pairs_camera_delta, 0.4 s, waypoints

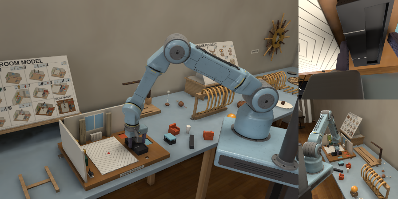R -85 214 1191, -7 91 41, 81 -18 55, 66. Base. Camera 702, 7 -91 -40

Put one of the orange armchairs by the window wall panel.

position x=+24 y=-32 z=+5 rotation rx=+0.1 ry=-0.1 rz=+0.0 grip=-11 | base forward=+0 left=+0 turn_left=+0.0
